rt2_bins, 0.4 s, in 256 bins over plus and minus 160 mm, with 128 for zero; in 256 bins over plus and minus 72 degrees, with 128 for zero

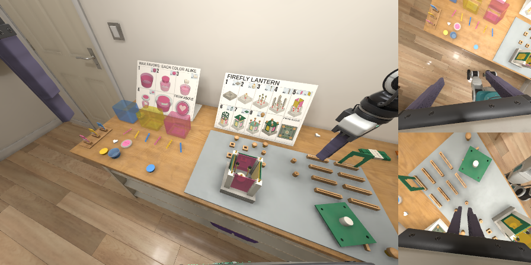R 395 -437 170, 0 1 -100, -38 93 1, 18. L 331 290 403, 0 0 -100, 18 -98 0, 128. Base. Camera 151 -3 542, 70 -3 -72, -4 -100 0

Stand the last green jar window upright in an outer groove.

0 142 43 123 128 128 176 219 128 128 128 128 128 128 0 128 128 128
